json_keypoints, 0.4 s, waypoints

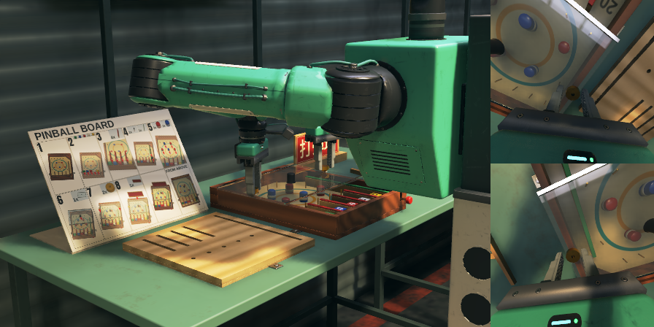R 492 -261 58, 0 0 -100, 20 98 0, 37. L 497 45 57, -1 0 -100, -36 93 1, 36. Base. Camera -605 1283 519, 66 -72 -23, -74 -67 -2
{"right": {"points": [492.1, -260.7, 178.3, 486.6, -288.2, 58.3, 498.0, -232.9, 58.3]}, "left": {"points": [497.4, 44.7, 177.1, 486.5, 71.1, 57.2, 506.9, 19.1, 56.9]}, "base": [0.0, 0.0, 0.000]}

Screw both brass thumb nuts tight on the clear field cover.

{"right": {"points": [492.1, -260.2, 178.4, 507.0, -284.2, 58.4, 476.7, -236.5, 58.4]}, "left": {"points": [497.1, 45.0, 177.1, 471.5, 56.9, 57.2, 522.1, 33.5, 57.0]}}
